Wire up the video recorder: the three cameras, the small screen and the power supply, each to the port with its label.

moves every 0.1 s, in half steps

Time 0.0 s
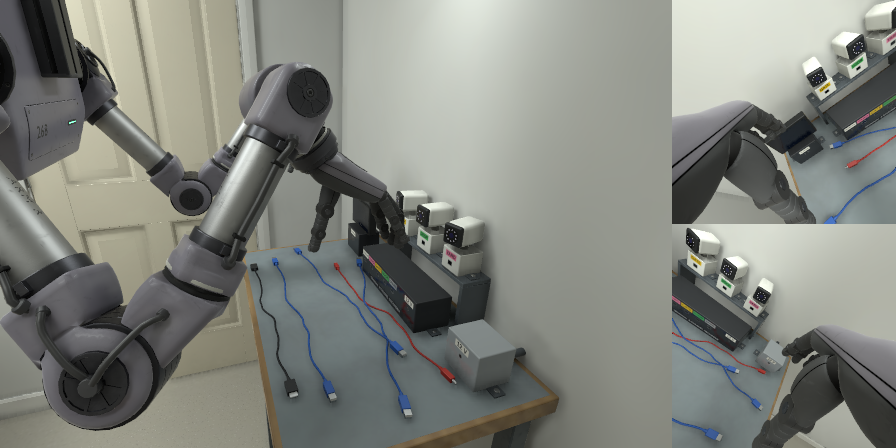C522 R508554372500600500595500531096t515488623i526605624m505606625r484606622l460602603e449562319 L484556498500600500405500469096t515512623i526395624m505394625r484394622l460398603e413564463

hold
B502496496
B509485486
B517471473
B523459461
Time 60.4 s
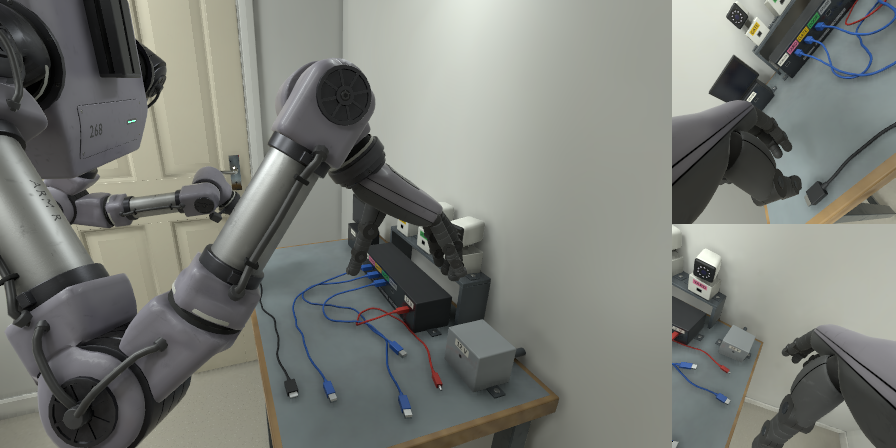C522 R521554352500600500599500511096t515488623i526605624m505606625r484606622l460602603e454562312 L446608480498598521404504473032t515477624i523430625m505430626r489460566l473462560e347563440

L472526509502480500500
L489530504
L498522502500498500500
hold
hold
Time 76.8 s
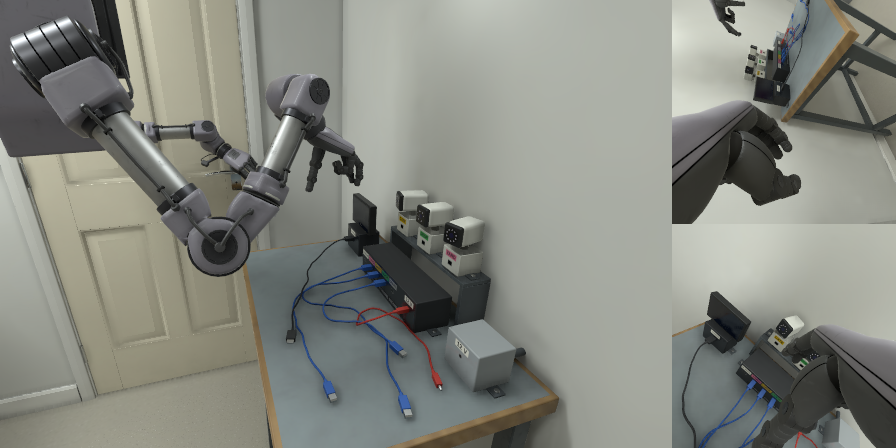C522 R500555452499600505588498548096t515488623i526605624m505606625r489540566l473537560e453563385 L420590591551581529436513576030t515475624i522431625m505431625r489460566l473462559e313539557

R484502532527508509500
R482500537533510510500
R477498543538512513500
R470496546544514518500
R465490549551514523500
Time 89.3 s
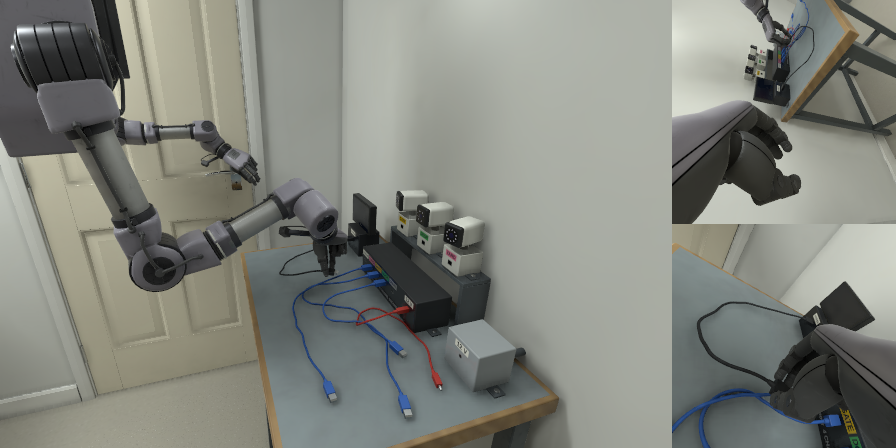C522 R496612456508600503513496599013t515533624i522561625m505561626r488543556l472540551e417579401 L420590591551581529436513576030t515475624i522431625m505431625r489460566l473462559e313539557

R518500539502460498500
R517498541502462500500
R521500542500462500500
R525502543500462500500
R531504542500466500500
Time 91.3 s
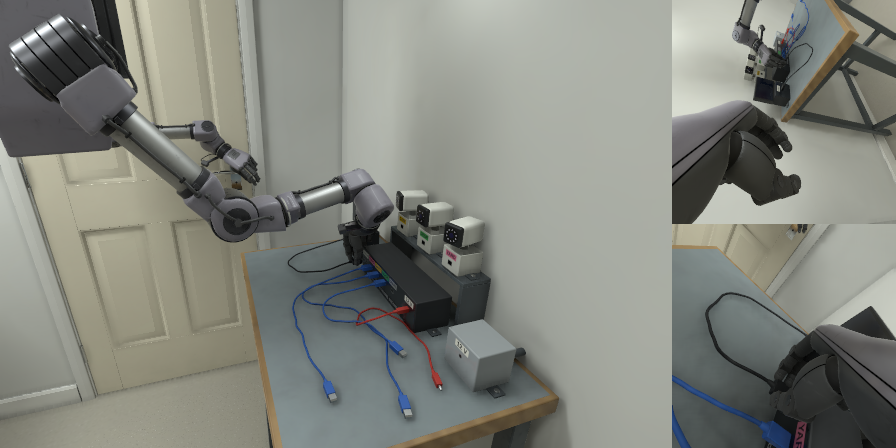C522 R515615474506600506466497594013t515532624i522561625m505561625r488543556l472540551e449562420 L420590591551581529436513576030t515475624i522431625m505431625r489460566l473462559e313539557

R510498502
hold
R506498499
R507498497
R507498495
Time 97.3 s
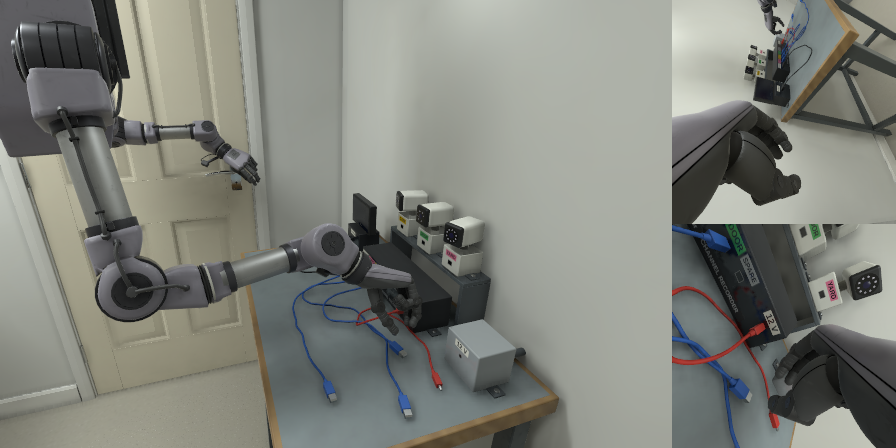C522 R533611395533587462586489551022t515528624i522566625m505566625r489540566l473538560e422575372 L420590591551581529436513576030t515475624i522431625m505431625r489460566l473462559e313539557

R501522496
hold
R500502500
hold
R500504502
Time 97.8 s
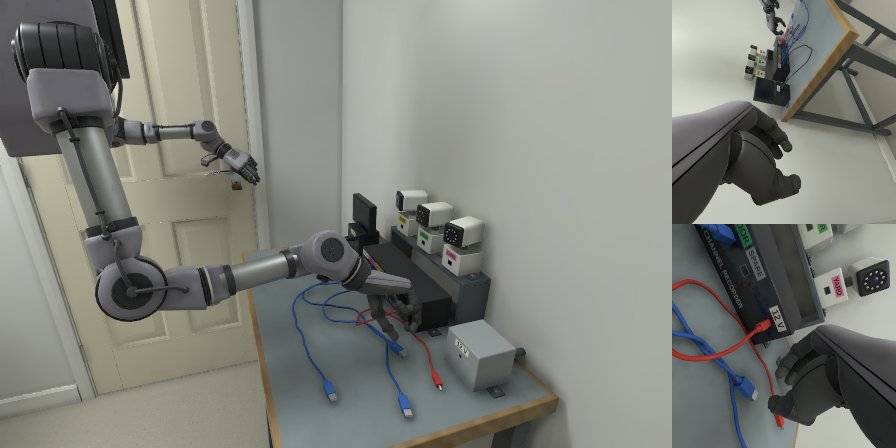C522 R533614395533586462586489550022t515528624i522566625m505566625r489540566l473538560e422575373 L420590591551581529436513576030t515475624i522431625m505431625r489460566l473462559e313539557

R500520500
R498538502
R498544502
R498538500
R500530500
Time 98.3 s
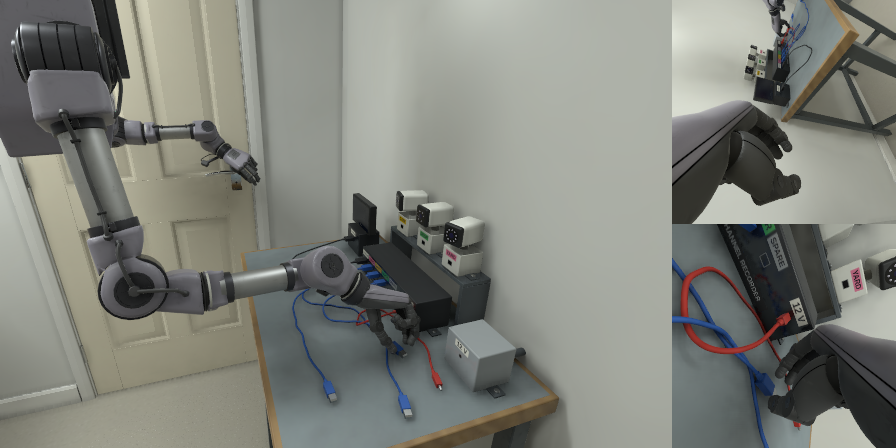C522 R533622395533586462586489550022t515528624i522566625m505566625r489540566l473538560e421576375 L420590591551581529436513576030t515475624i522431625m505431625r489460566l473462559e313539557

R500522500
R500512502
R500504500
hold
Rt501503500i500499500m500499500
Rt501506500i500496500m500496500
hold
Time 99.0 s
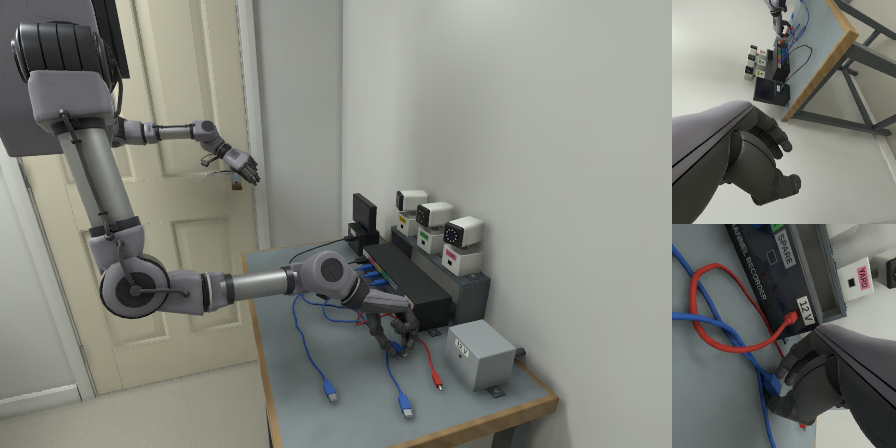C522 R533624396533586462586489550022t514528625i522565625m505565625r489540566l473538560e421576376 L420590591551581529436513576030t515475624i522431625m505431625r489460566l473462559e313539557

Rt501507499i500496500m500496500
Rt501507499i500496500m500496500
Ri500496500m500496500
Rt501499500i500501500m500495500
Ri500501500m500495500
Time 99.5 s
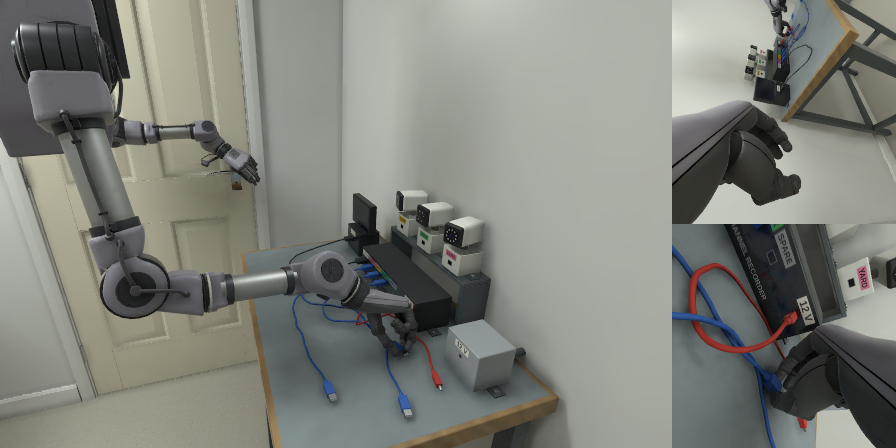C522 R533624396534586462586489550010t514534625i522560625m505558625r489540566l473538560e421576376 L420590591551581529436513576030t515475624i522431625m505431625r489460566l473462559e313539557

Rm500495500
Rt501501500m500500499
Rt501509498i500496499m500498498r500501499l500500499
Rt502517495i499492498m500494497r500500497l500500497
Rt502520493i499490497m500491496
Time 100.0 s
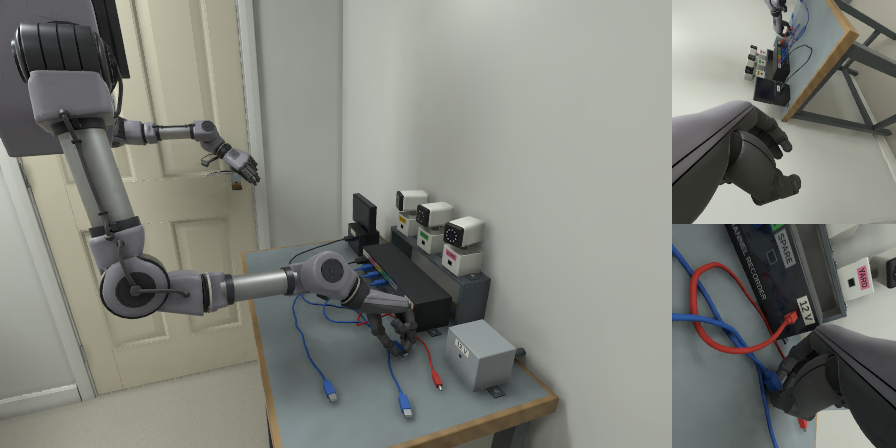C522 R533624396534586462586489551008t515535624i522561625m505556625r489540564l473538558e421576376 L420590591551581529436513576030t515475624i522431625m505431625r489460566l473462559e313539557

Rt502518493i499489496r500500497l500500498
Ri499488496m500489495r500500497l500500498
Rr500500497l500500498
R499502496r500500497l500500498
R504502487500504502500
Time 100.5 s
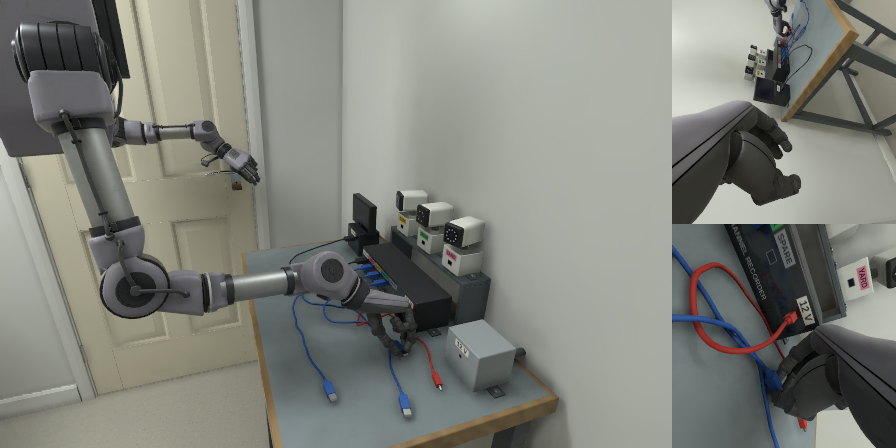C522 R533624396534586462586489551007t514536624i522560625m505556626r489540560l473538555e421576376 L420590591551581529436513576030t515475624i522431625m505431625r489460566l473462559e313539557

R513500474500508502500r500501497l500501498
R516500466500510500500
R516500466500510500500
R515502472500510500500t502512497i499492497m500493496r500501499l500501498
R514502476500508500500t502509498i500494498m500494497
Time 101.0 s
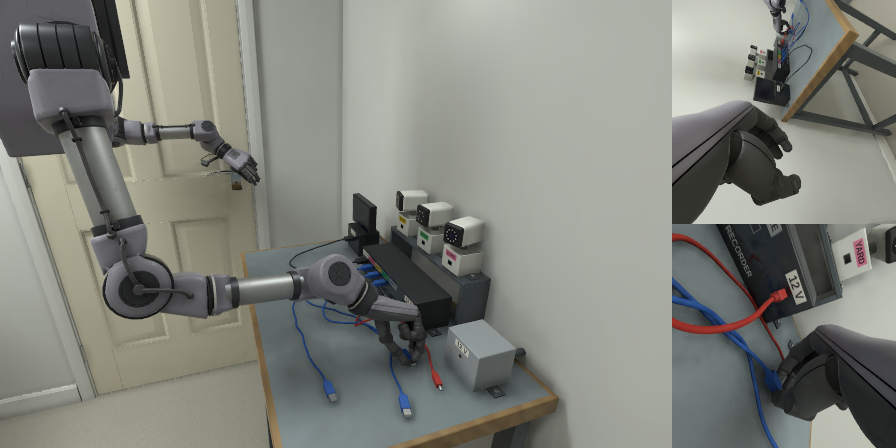C522 R537624389530586460589489544007t514536624i522560625m505555626r488541557l473539552e424575373 L420590591551581529436513576030t515475624i522431625m505431625r489460566l473462559e313539557

R509502483t501503499i500498499m500498499l500499500
Rt500501499i500501500m500501500r500499501l500499501
Rt500501499i500501500
Rt500500499i500502500m500501500l500500501
Rm500502500
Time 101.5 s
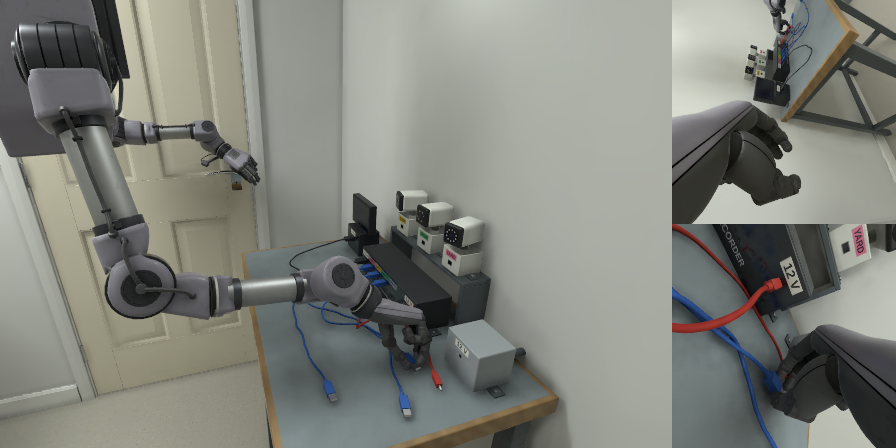C522 R538624387530586459590489542010t514533624i522561625m505556625r488541557l473538553e425574373 L420590591551581529436513576030t515475624i522431625m505431625r489460566l473462559e313539557

Rt500498500i500504501m500504500
Rt500493500i501508501m500509500r500500502l500500502
Rt500492501i501511501m500510500r500499505l500499504
Rt501495501i501511501m500507500r500499506l500499505
Rt501496501i501507500r500500506
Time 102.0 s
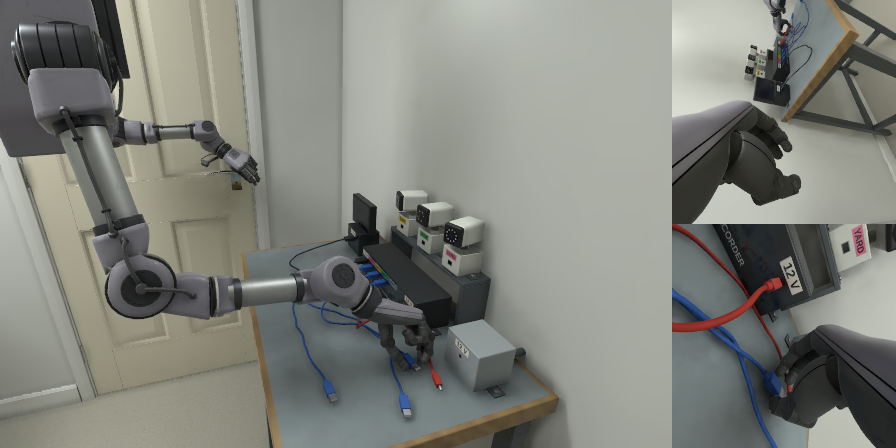C522 R538624387530586459590489542026t514528624i523571626m505567625r489540562l473538557e425574373 L420590591551581529436513576030t515475624i522431625m505431625r489460566l473462559e313539557

R498502500i500499500l500500502
Rt501496501i500495500l500500501
Rr500500501l500500501
R498502500498500500500
R495502505491502494500t502495501
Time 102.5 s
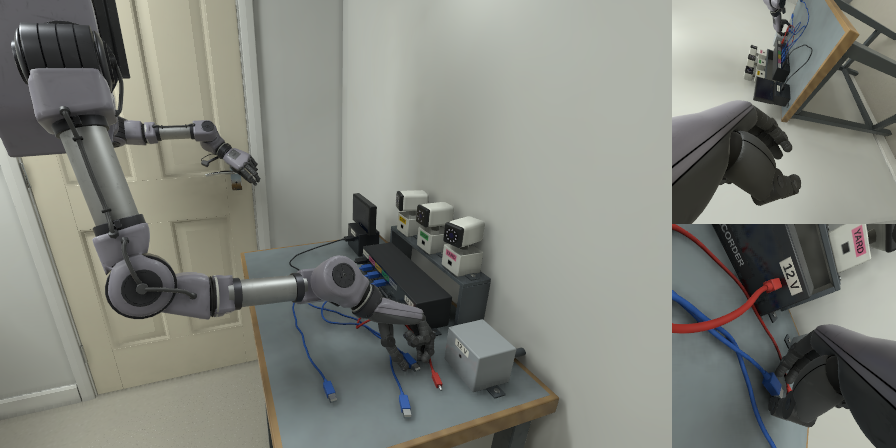C522 R538624387530586459590489542026t514527624i522568626m505568625r489540566l473537559e425574373 L420590591551581529436513576030t515475624i522431625m505431625r489460566l473462559e313539557

R492502509482504489500
R491502515474506484500
R491502517471506479500t501497500
R491500519471504479500
R491500517475502482500t500500499
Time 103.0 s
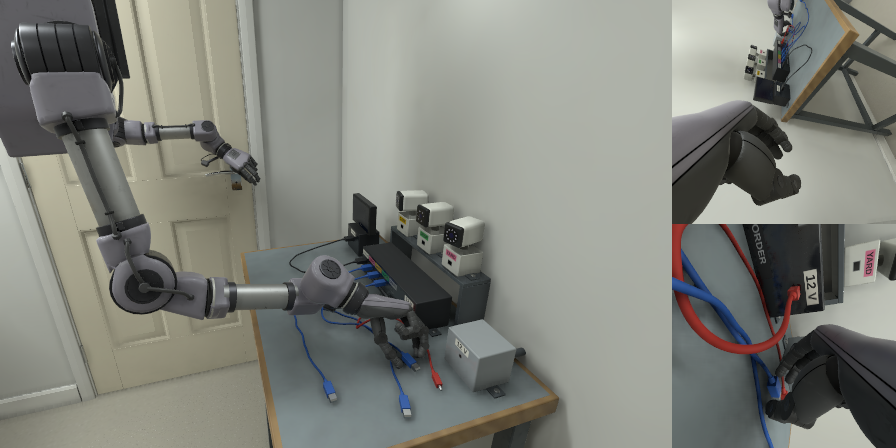C522 R536624389538572442590485541030t516522625i522568626m505568625r489540566l473537559e422577381 L420590591551581529436513576030t515475624i522431625m505431625r489460566l473462559e313539557

R496498511480502486500t500503500
R496500510486502489500t499504500
R497500506491502492500
hold
hold
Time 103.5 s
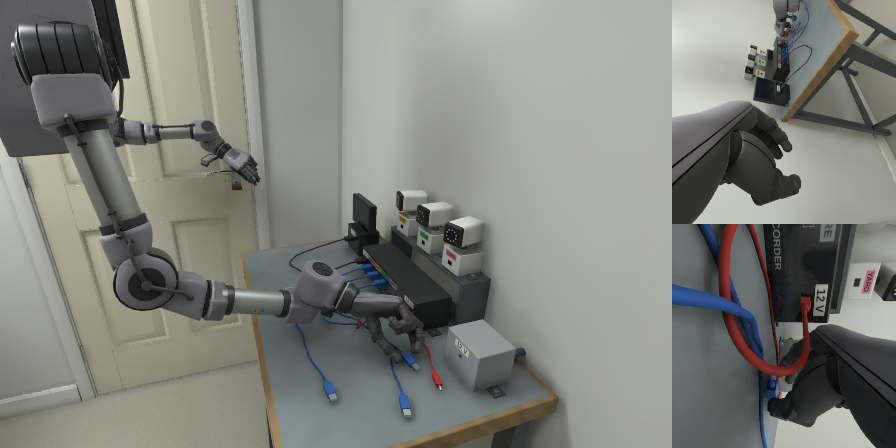C522 R535623391543559432589482541027t515526625i522568626m505568625r489540566l473537559e421577384 L420590591551581529436513576030t515475624i522431625m505431625r489460566l473462559e313539557

hold
R502506498500496502500t500499500
R503510496t500502500i500497500m500498500
R501510496500496500500t500506500i499493500m500495500
R500504500m500495500
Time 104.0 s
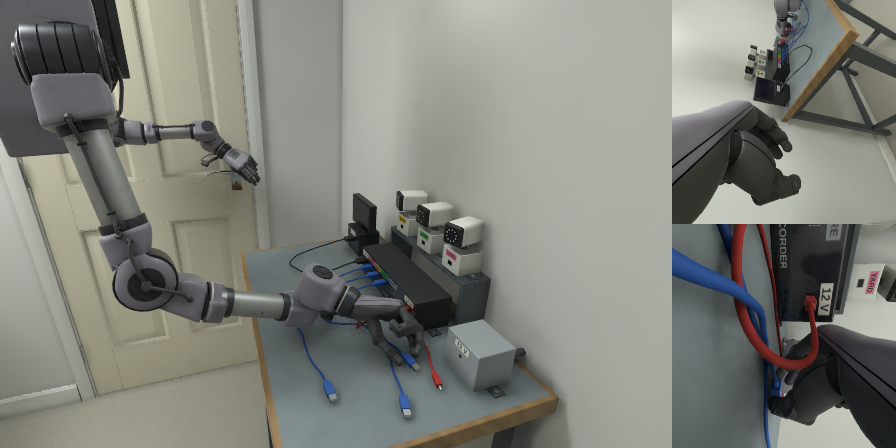C522 R536624391545559433588483544020t514529625i522563626m505565625r489540566l473537559e421577383 L420590591551581529436513576030t515475624i522431625m505431625r489460566l473462559e313539557

Rt501506500i499493500m500495500
Rt501506500i499492499m500495500
Rt500505500i499492499m500495500
Rt500501500i500496499m500495500
Rm500495500
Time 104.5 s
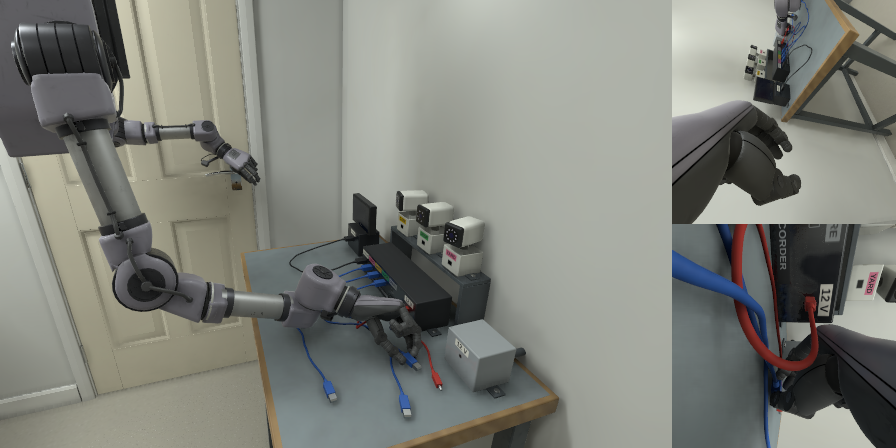C522 R536624391545559433588482544011t514533625i521559626m505557626r489540566l473537559e421577383 L420590591551581529436513576030t515475624i522431625m505431625r489460566l473462559e313539557

Rm500495500
Ri500498499m500494500
Rt501512497i499494498m500497498
Rt503527490i499486495m500493495r500500498l500500498
Rt505538481i498479491m500488491r500500497
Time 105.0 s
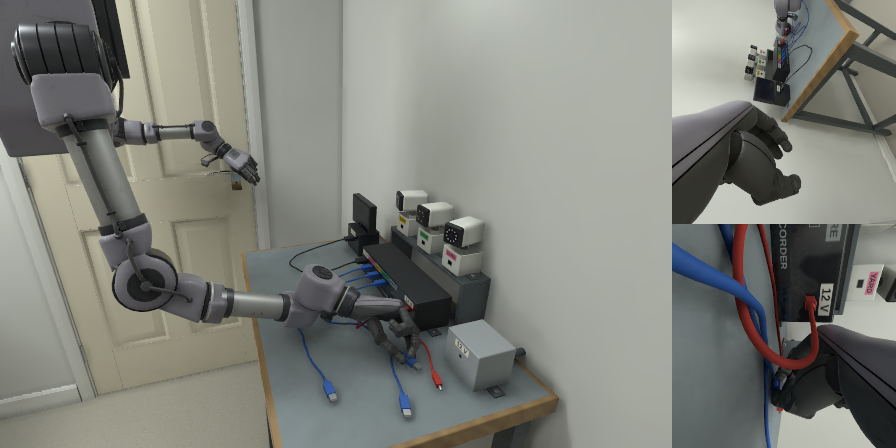C522 R536624391545559433588482544005t514535625i521559626m505552624r489540565l473538559e421577383 L420590591551581529436513576030t515475624i522431625m505431625r489460566l473462559e313539557

R500500500t505535482i498478490m500489493r500500497l500500497
Rt506536481i498474488m500493497r500500497
Ri498472487m500497500r500500497l500500498
R500496500i498471486m500496499r500500497l500500498
R496476499t507536481i498470486r500501497l500500498
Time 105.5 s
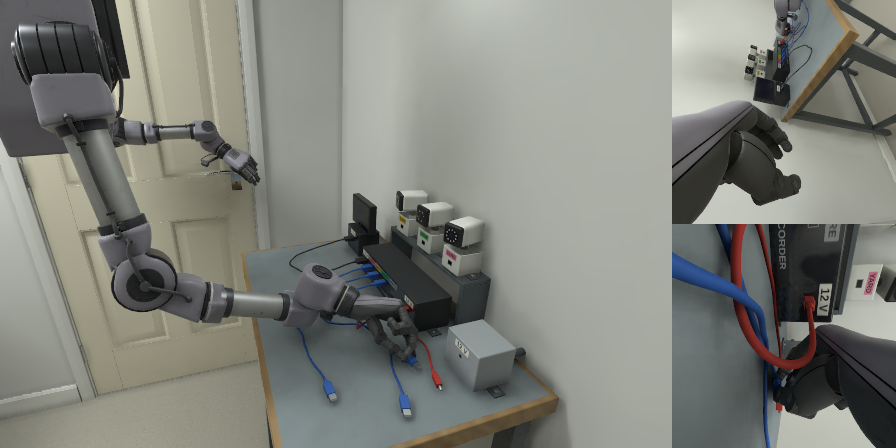C522 R535624391545560433588483544000t513539623i522560626m505546621r489540560l473538555e421577383 L420590591551581529436513576030t515475624i522431625m505431625r489460566l473462559e313539557

R486456500500496500500t507533483i498471487m500498500r500501497l500501498
R451454500502486500500t506526489i498475490m500502502r500501497l500501498
R413468498502476498500r500501498l500501498
R387480495502470498500t506527487i498473488l500501498
R383484496502466498500t507531485i498471487m500499501r500502499
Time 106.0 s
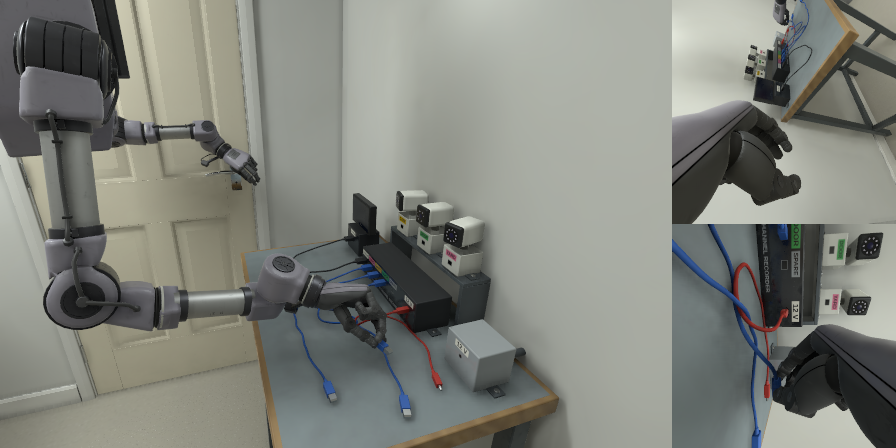C522 R520615391554560442581481556000t514539624i522561627m505546621r488542556l473539552e403577371 L420590591551581529436513576030t515475624i522431625m505431625r489460566l473462559e313539557

R386484503504464499500t508534482i498469485m500498499l500501499
R394484515502464500500t508536480i497468484m500497499l500501499
R422478542500464502500
R454472569497466506500t508535481m500498500
R496470583497474508500
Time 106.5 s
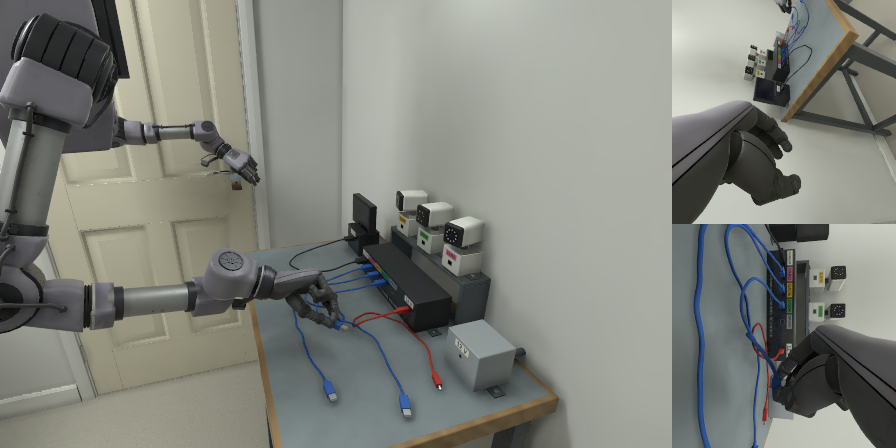C522 R498609401569562463558483579000t514539624i522561627m505546622r488543556l472540551e382570361 L420590591551581529436513576030t515475624i522431625m505431625r489460566l473462559e313539557

R526474586495482507500t507532484i498470486m500500501
R544476587493486507500t508536481i497468484m500499500
R549476592495484507500
R550474598497480506500
R549472595497478504500
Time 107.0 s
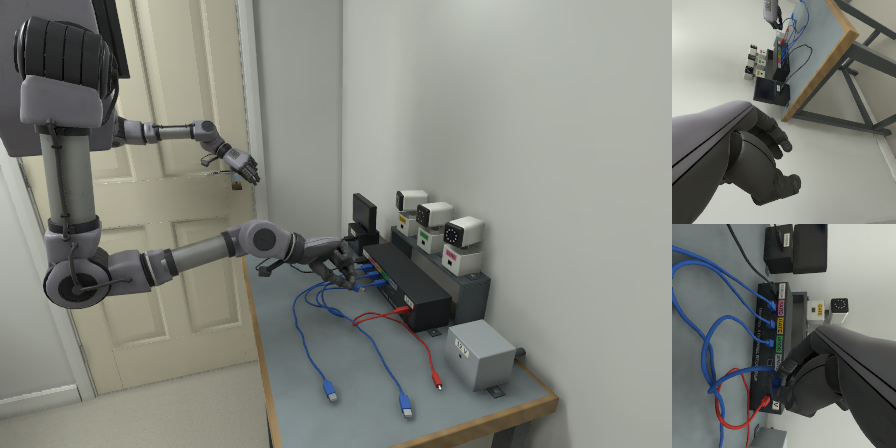C522 R509604422570564470548489587000t514539624i522561627m505546622r488543556l472540551e389579388 L420590591551581529436513576030t515475624i522431625m505431625r489460566l473462559e313539557

R545472595500472502500
R541472594504468501500i497467483m500500501
R534474589508464499500
R528474584511462498500
R524476573512462498500
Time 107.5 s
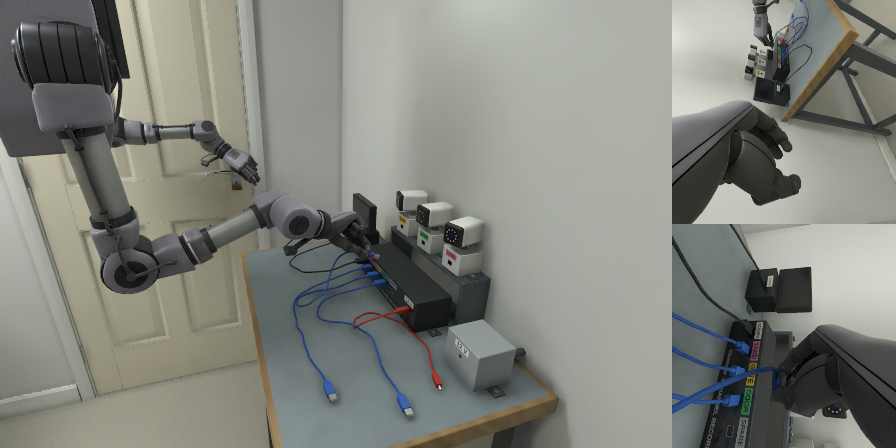C522 R519596450576565496518484597000t514539624i522561627m505546622r488543556l472540551e404580402 L420590591551581529436513576030t515475624i522431625m505431625r489460566l473462559e313539557

R520478564515462496500
R516480562515462496500
R516482560515464496500t509535480m500501501
R521484558513464496500
R525488557513464496500
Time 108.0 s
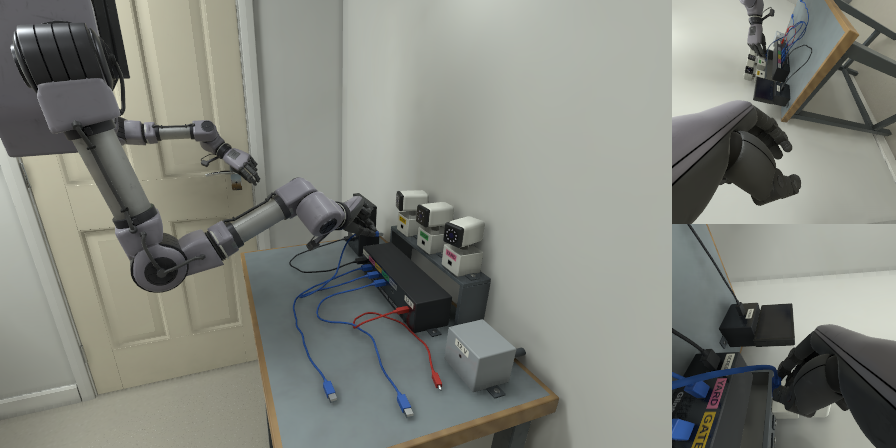C522 R524590468574560529485472595000t514539624i522561627m505546622r488543556l472540551e419579400 L420590591551581529436513576030t515475624i522431625m505431625r489460566l473462559e313539557

R534492548511472498500
R543502536506482499500t509535481m500502502
R547508524
R542510515502496500500t508532484i498468484m500504503
R527508509t507528486i498470485m500506503
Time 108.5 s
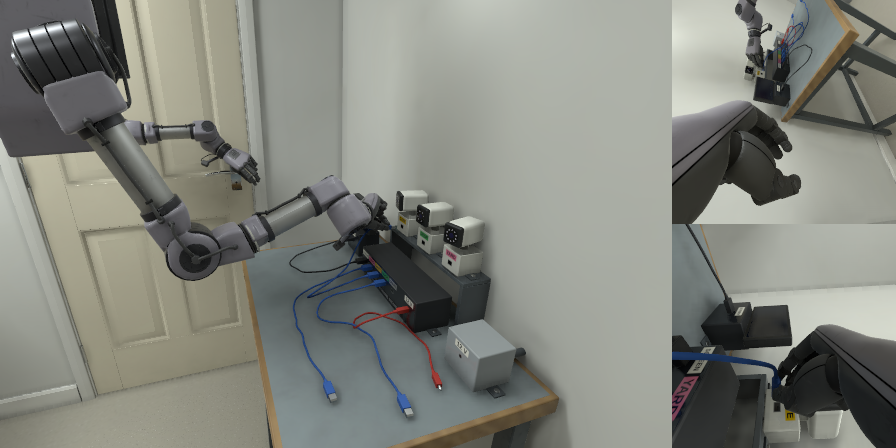C522 R534591476571558541474468591000t515539624i522561627m505546623r488543556l472540551e434574403 L420590591551581529436513576030t515475624i522431625m505431625r489460566l473462559e313539557

R512506502t507525489i498471487m500507504
Rm500506503
R500500500m500504502
Ri498472487m500499499
hold
